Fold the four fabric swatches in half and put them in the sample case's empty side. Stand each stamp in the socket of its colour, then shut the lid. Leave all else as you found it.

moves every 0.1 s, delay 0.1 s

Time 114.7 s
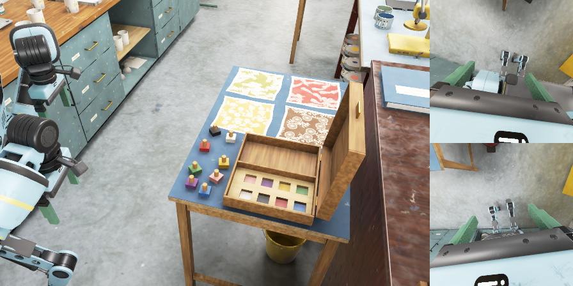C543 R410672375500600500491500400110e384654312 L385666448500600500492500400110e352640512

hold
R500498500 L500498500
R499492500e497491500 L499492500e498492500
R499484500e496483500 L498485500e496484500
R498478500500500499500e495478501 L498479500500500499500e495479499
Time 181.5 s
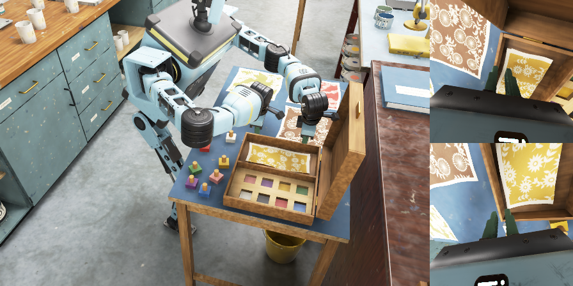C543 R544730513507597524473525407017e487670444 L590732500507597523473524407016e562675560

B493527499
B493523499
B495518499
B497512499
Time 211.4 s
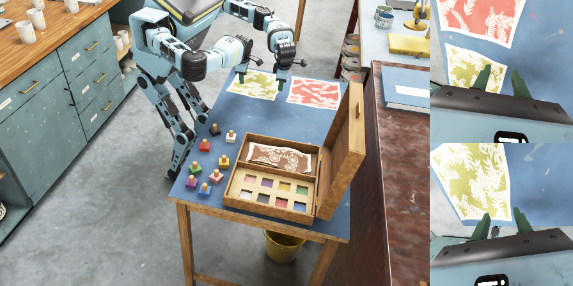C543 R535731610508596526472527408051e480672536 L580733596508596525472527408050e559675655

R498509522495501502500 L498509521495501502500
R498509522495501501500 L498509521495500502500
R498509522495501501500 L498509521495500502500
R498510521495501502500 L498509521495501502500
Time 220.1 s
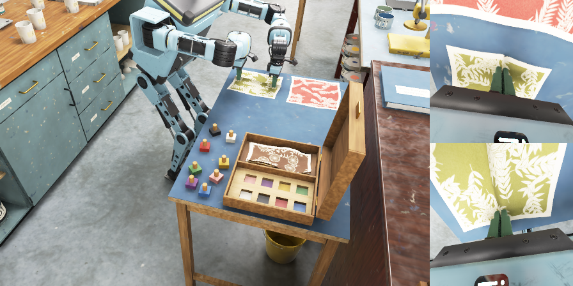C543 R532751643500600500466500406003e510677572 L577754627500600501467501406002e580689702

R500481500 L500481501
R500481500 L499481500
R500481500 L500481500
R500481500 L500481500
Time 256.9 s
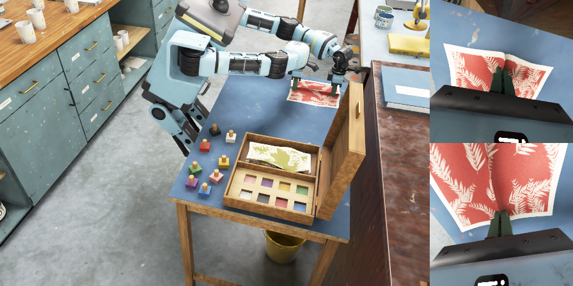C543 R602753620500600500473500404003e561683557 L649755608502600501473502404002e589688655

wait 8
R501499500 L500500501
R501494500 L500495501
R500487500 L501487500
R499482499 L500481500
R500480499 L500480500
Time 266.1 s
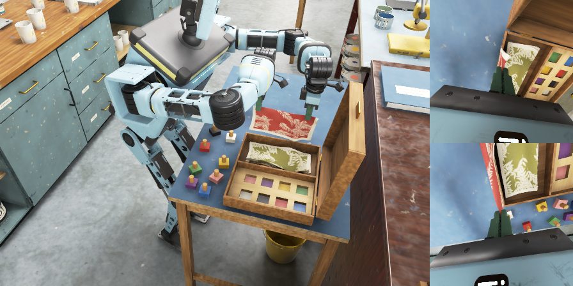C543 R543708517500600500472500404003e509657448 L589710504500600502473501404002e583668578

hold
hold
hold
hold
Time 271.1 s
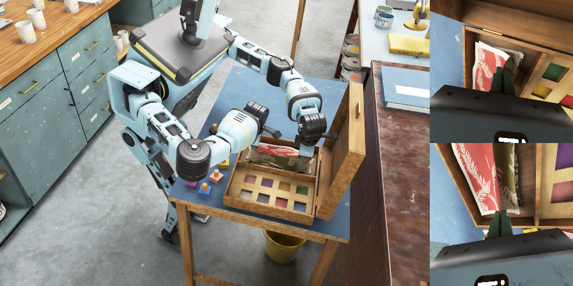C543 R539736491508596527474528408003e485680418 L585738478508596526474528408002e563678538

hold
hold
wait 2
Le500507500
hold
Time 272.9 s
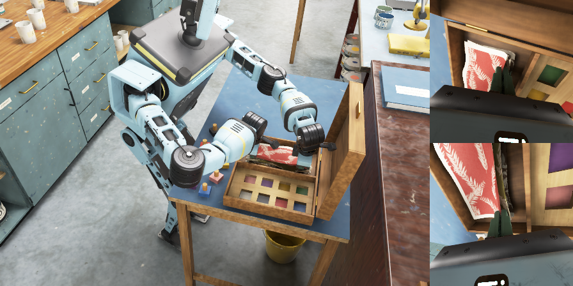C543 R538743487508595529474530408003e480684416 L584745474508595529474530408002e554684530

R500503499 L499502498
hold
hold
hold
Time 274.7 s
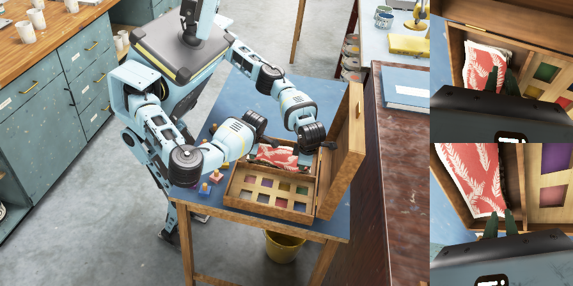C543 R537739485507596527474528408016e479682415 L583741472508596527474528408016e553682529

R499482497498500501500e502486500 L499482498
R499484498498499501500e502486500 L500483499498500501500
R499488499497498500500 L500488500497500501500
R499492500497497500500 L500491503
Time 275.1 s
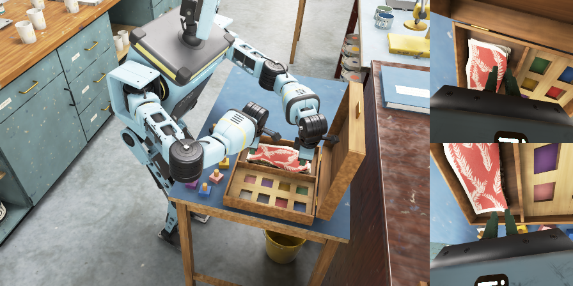C543 R537732484506597523474524407016e480677415 L583734471506597523473524407016e556678531

R499493500497497501500 L500491506498500501500
R497494499498497501500 L500491508497500501500
R496495500498497500500 L500492511497500500500
R495496500497497500500 L499492514498500501500
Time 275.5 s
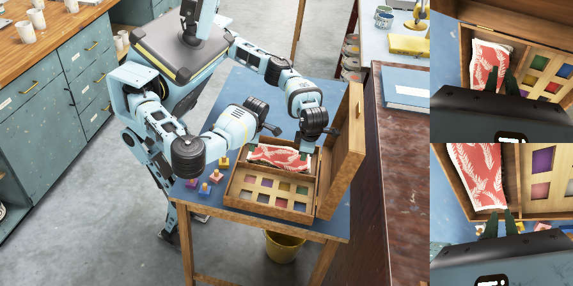C543 R536729484505598520478520405016e482674416 L583730473505598519473520406016e562677537

R494496500497498500500 L499492517498500501500
R494497500497498501500 L500492519497500501500e520495526
R493498500497497501500 L500492522e519492528
R492498501498497500500 L500492525498500501500e519491531
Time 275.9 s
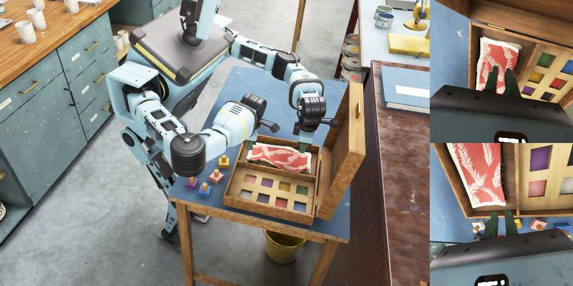C543 R533727484504599516481516403016e482672416 L582727480505599515473516405016e571677548

R491499500498497500500 L500493527498500501500e518490534
R490499500497497501500 L500492530498500501500e516492534
R490500501497497501500 L499492532498500501500
R489502501497497500500 L499493535497500501500
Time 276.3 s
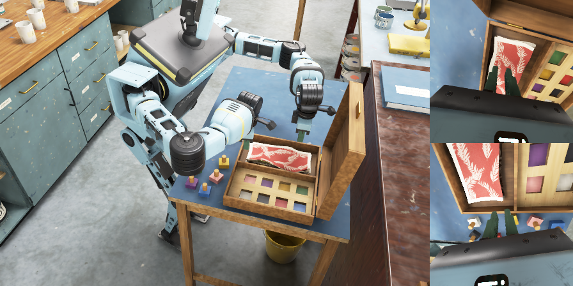C543 R530727484503599512486512402016e482671416 L582723492504599512473512405016e578673562

R487503501497497500500 L500493538498500501500
R486502501498497501500 L500492541498500501500
R486503501498497501500 L499492543498500501500
R485504501497497500500 L499493546498500501500
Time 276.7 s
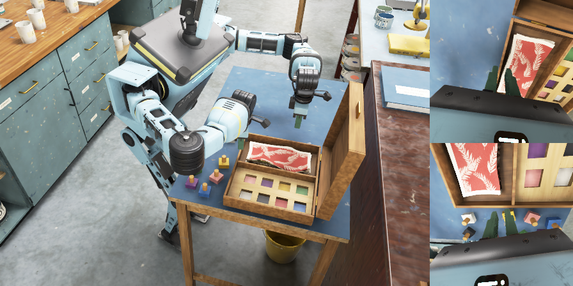C543 R524727484502600508490508401016e481670415 L581720508503600508472508404016e584673580

R484504502497497500500 L500493549498500501500
R484505502498497501500 L500493552498500501500
R483506502498497501500 L499493554498500501500
R483506501497497500500 L499494553498500501500
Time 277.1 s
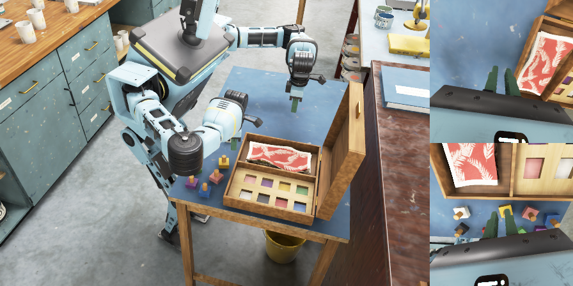C543 R517729485501600504495504400016e480670415 L581717529502600504472504404016e584673603

R484506501497498500500 L499495550
R487505501498498501500 L500496541499500501500e486496542
R490504501 L500496531
R494503500 L500497519
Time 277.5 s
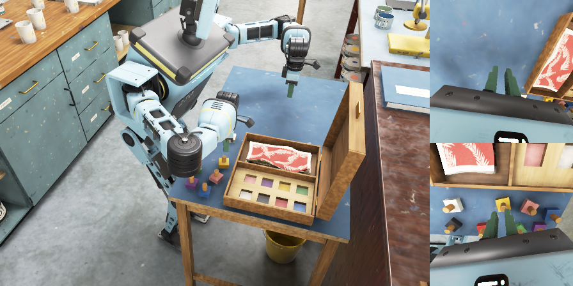C543 R511732485501600501499501400016e479671414 L580714550501600501473501404016e579672626

R498501500e500496500 L500499507
hold
hold
hold
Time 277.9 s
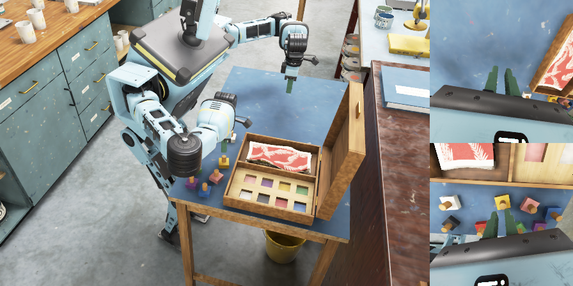C543 R509733485500600500499500400016e479671414 L580714555500600500472500404016e576672631

R500504499499500500522
R500509498
R500513497
R500517497500501500500
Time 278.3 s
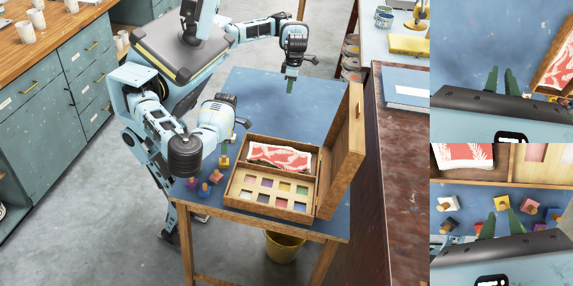C543 R509734485500600500499500400034e480672414 L580714555500600501473501404016e577672630

R500519498
R500518500
R500516500
R500514500
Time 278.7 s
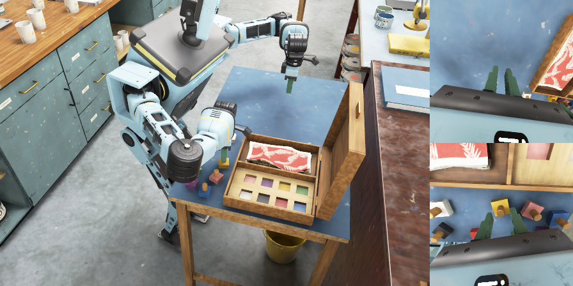C543 R509742484500600499498499400038e479677414 L580714555500600501473501404016e577672630

R500511500
R500508500
hold
R500501500
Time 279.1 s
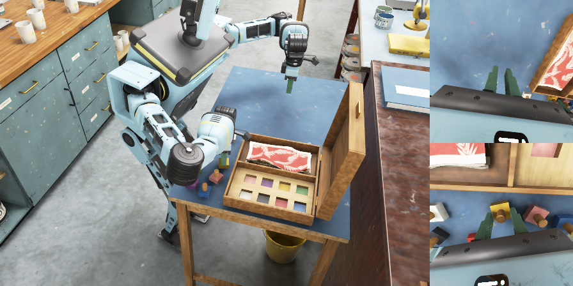C543 R509747484500600500498500400038e479680415 L580714555500600501473501404016e577672630

hold
hold
R500500500500500500495
hold
R500500500500500500495
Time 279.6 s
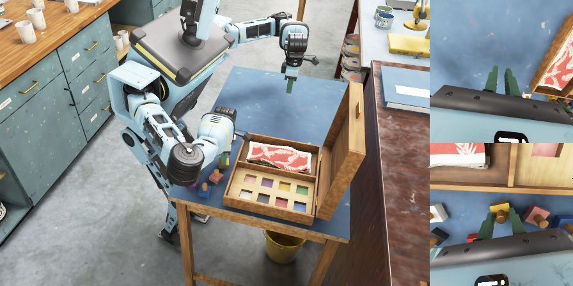C543 R509747484500600500498500400033e479680415 L580714555500600501473501404016e577672630

hold
R500500500500500500495
hold
R500500500500500500495
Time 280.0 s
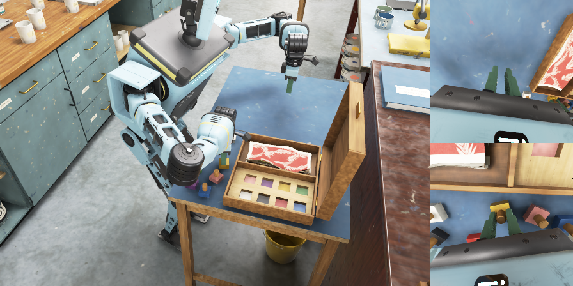C543 R509747484500600500498500400023e479680415 L580714555500600501473501404016e577672630

hold
R500500500500500500495
hold
R500500500500500500495
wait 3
R500492500
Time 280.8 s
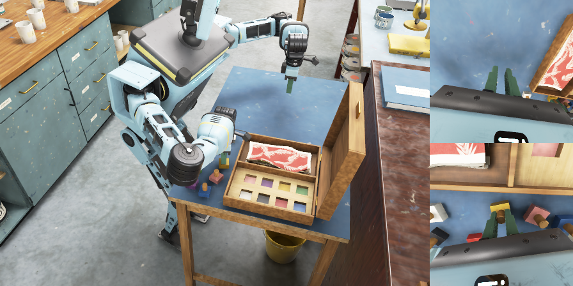C543 R509747484500600500498500400017e479680415 L580714555500600501473501404016e577672630

R500484500
R502474499
R505469497501501500500
R511470494501502500500e496479497
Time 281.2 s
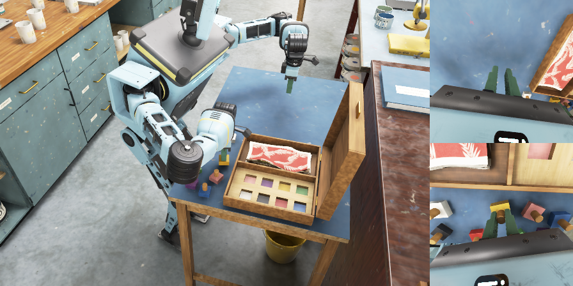C543 R509741484500600500498500400017e479677414 L580714555500600501473501404016e577672630

R517476490500503501500
R523484487499504501500
R526492485500504500500
R529497483500504499500
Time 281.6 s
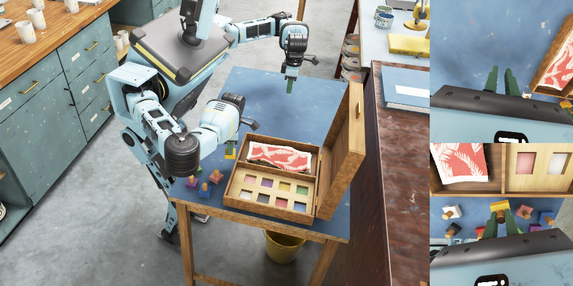C543 R516730480499600500494500400017e478670414 L580714555500600501473501404016e577672630

R531498482500505499500
R532498481500505500500
R533499481499504500500e507497504
R533500481499504499500e508497505
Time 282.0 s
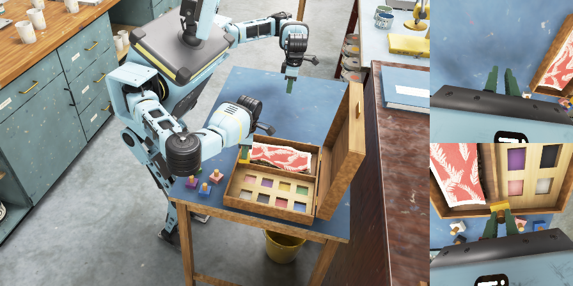C543 R530729472500600501487501401017e479670414 L580714555500600501473501404016e577672630

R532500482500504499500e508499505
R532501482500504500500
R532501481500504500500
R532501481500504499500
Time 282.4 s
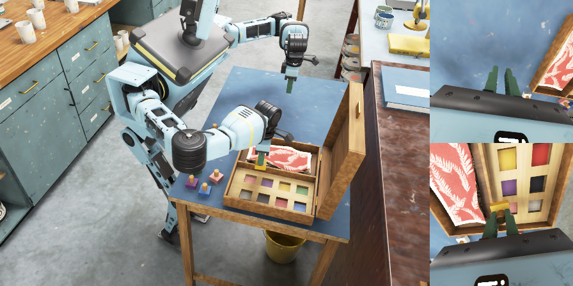C543 R544729464500600500481500402017e483669417 L580714555500600501473501404016e576672630

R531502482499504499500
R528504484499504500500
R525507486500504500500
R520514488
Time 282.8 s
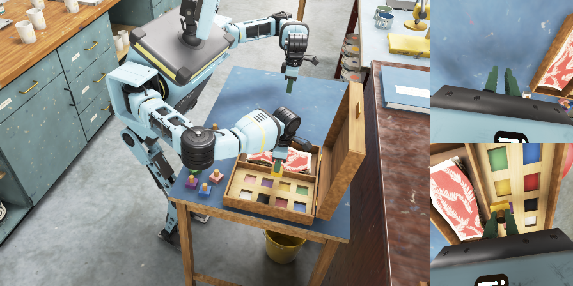C543 R557730457499600500475500403017e489671421 L580714555500600501473501404016e576672630

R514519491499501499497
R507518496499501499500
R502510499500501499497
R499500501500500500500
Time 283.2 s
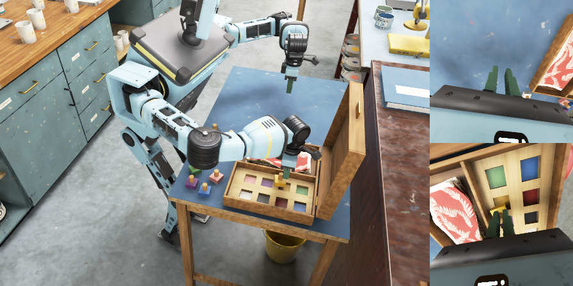C543 R564735453500600500472500404008e493674424 L579714555500600501473501404016e577672630

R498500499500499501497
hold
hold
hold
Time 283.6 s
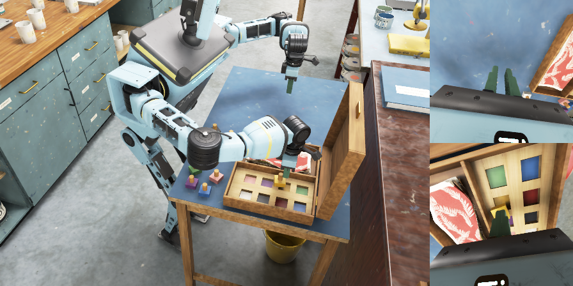C543 R564735453500600501473501404000e493674424 L580714555500600501473501404016e577672630

hold
R501499500499500500533
R500498500
R500498500500500500500
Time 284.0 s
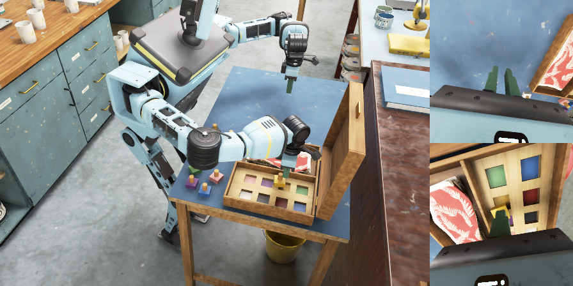C543 R564735453500600500473500404002e493674424 L580714555500600501473501404016e576672630

hold
R497500503500497500500
R493502505500493500500
R492503505500491500500
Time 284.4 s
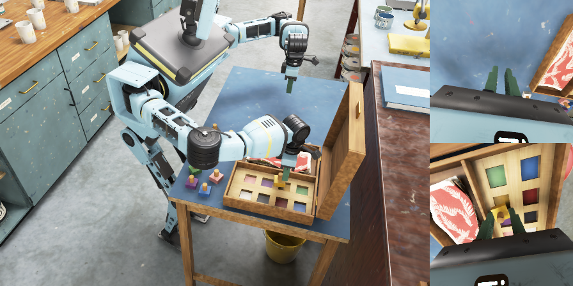C543 R563735453500600500475500403033e492674424 L580714555500600501473501404016e576672630

R492504505500491500500
R495506503
R498508501500498500500
R500510500
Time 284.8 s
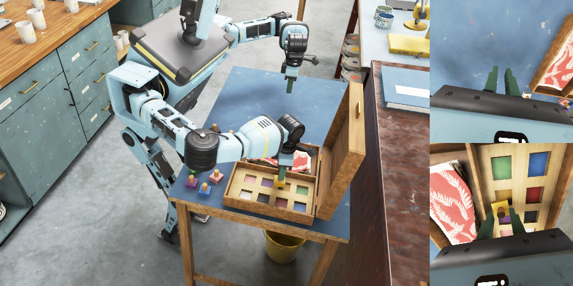C543 R560737455500600500486500401033e491675423 L580714555500600501473501404016e576672630

R500510500
R500510501
R500510501
hold
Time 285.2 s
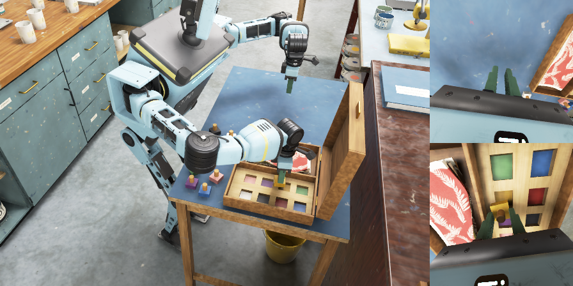C543 R560741455500600500486500401033e491677423 L580714555500600501473501404016e576672630

hold
hold
R500500500500499500494
hold
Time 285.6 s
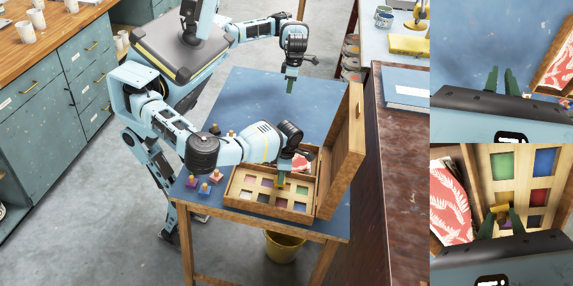C543 R560742456500600500486500401033e491677423 L580714555500600501473501404016e576672630

R499500500500500500494
hold
R500501500499500500494
hold
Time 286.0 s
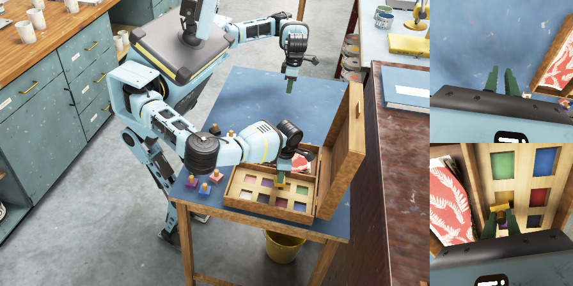C543 R560742456500600500487500401017e491677423 L580714555500600501473501404016e576672630

R501500500500500500494
hold
R500501500500500500494
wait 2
R500499500
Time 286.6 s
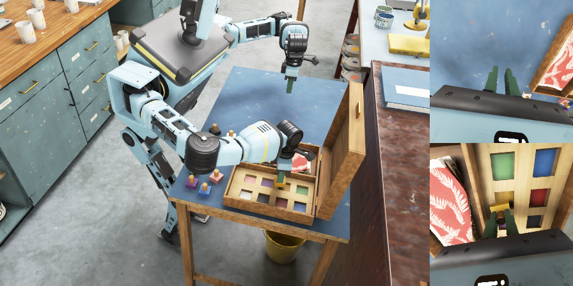C543 R560742456500600499487499401017e491677423 L580714555500600501473501404016e576672630

R500497499500501500500
R503495497500503500500
R505496496500506500500
R506498495500507500500
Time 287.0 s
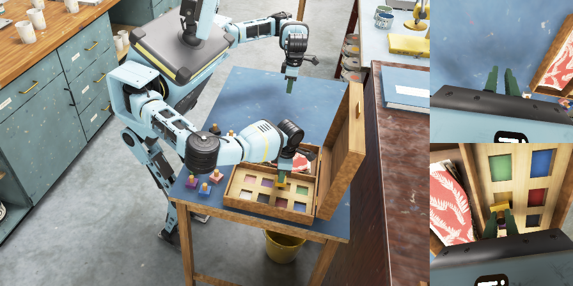C543 R561741455500600499484499401017e491677423 L580714555500600501473501404016e576672630

R506500494500507500500
R506500495500507500500
R506500495500506500500
R504500497500504499500
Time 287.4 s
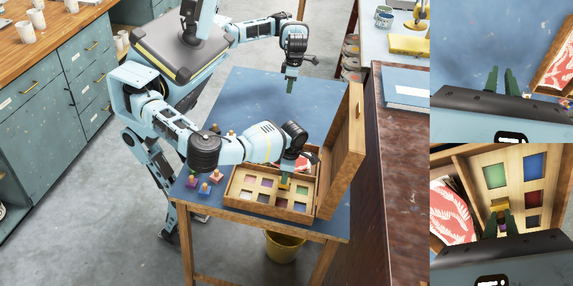C543 R563741453500600499473499404017e492677424 L580714555500600501473501404016e576672630

hold
hold
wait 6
R500501500
R500503500
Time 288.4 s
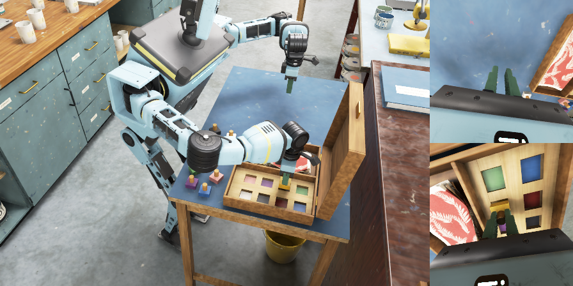C543 R564741452500600499471499404017e492677424 L580714555500600501473501404016e576672630

R500504500
R500503500
R500503500
R500503500
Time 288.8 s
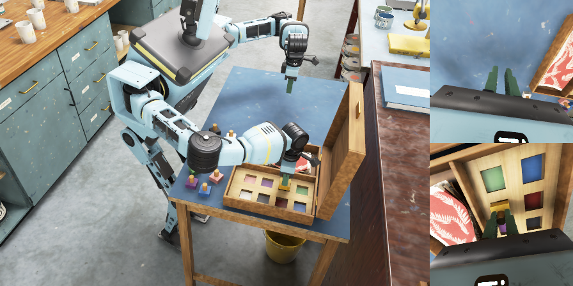C543 R564742452500600499471500404017e493678424 L580714555500600501473501404016e576672630

R500503500
R500503500
R500503500
R500502500
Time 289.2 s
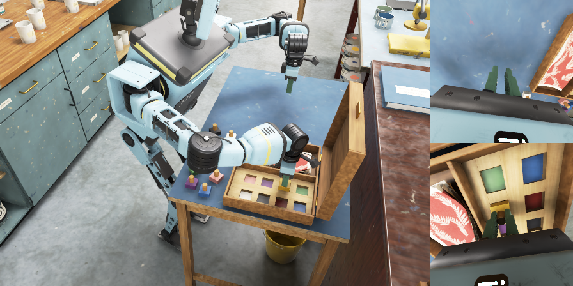C543 R564743452500600499471500404017e493678425 L580714555500600501473501404016e576672630

R499503500
R499503500
R500503500
R500503500
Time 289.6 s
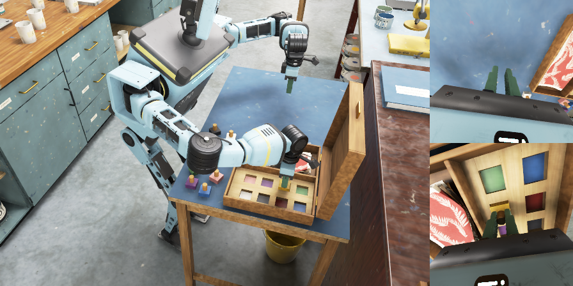C543 R564744452501600499471499404017e493679425 L580714555500600501473501404016e576672630

R500503500
R500502500
R500503500
R500504500
R500500500
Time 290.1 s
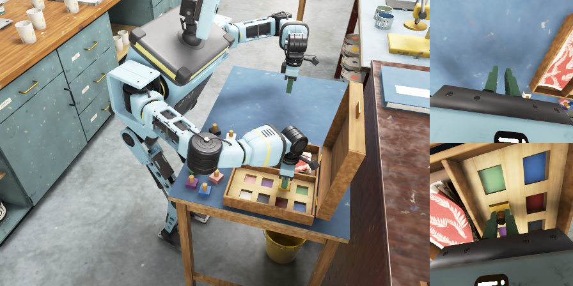C543 R564745452500600499471500404017e493679425 L579714555500600501473501404016e576672630

hold
hold
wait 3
R500500500500500500518
hold
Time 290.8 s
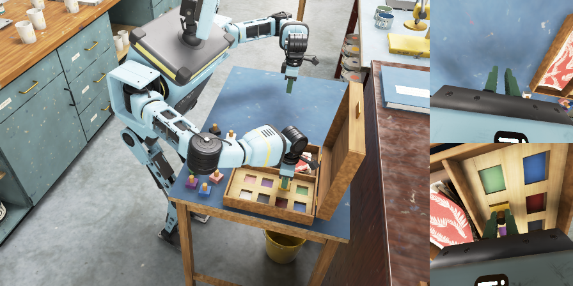C543 R564745452500600499471500404017e493679425 L580714555500600501473501404016e576672630

hold
hold
R500498500
R500493500500499501500
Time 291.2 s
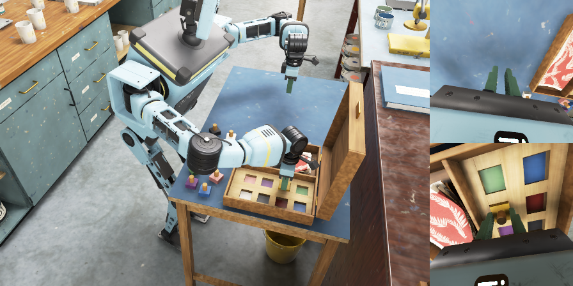C543 R564745452500600499471500404035e493679425 L580714555500600501473501404016e576672630

R500486501501499501500
R500480501
R499477500
R495475499
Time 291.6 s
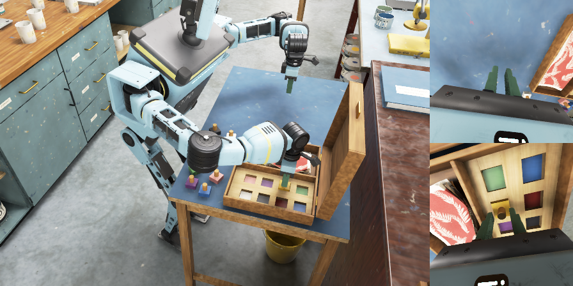C543 R564740452500600500472500404035e493677424 L580714555500600501473501404016e576672630

R488478499
R477485499
R467493499500499500500
R462497498
